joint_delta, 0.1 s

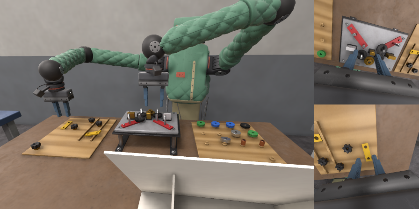R joints 116 66 -118 94 100 -86 12, 780 -545 65, 0 0 -100, 24 -97 0, 32. L joints 124 14 -117 95 -64 70 78, 766 -100 153, 11 1 -99, 14 -99 1, 49. Torso joints 533. Camera 1300 44 376, -90 -22 -38, -23 97 -1

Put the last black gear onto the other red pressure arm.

R501500500499500499499500 L519557487561498499495500 T499
